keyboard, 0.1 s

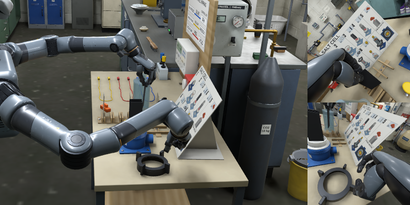R 108 782 1398, -31 93 20, 55 0 83, 7, tips 17 30 107, 25 62 109, 6 44 75, -13 40 67. L 4 688 1814, 2 100 4, -98 1 19, 0, tips 16 -41 123, 24 -54 125, 6 -53 124, -13 -40 59. Camera 1744, 2 39 92, 100 -6 0

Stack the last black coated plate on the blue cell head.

R> x1 L> a11 r5 s13 i1 e6 ring 0 -1 -1
